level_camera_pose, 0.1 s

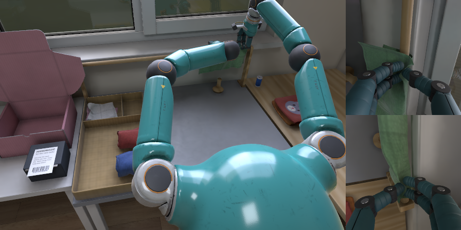R 324 489 1056, -5 95 32, -18 -33 93, 0, tips 0 -6 143, 12 8 145, -12 7 145. L 162 500 1010, -19 46 87, -10 -89 45, 0, tips 0 6 143, 12 -7 145, -12 -7 146. Base. Camera 721, 0 65 76, 100 0 0
R581622514495595532482467593000t500500500i500500500m500500500 L541625503481546587490411545000t500500500i500500500m500500500 B500500500

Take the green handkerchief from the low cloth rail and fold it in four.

Rt500507497i500494498m500494498 Lt500492497i500507497m500508497
